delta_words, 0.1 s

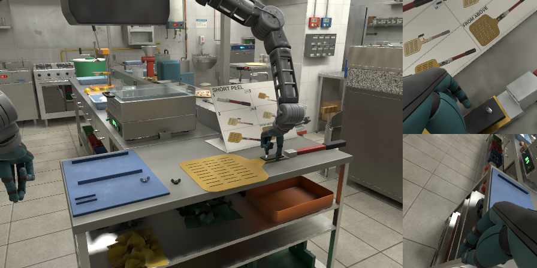R -430 350 642, 7 98 -17, -23 18 96, 0, tips 15 42 125, 24 51 126, 7 51 125, -10 41 61. L 281 458 1171, 0 100 1, 42 1 -91, 31, tips 15 -15 124, 15 -79 126, 6 -43 72, -10 -41 63. Base. Camera 484, 0 30 95, 100 1 0

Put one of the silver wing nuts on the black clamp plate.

R right 0t500504499i499497499m500498499r500500500 L up 2 close 1t500500500i500499500m500499502r500500502 B500500500
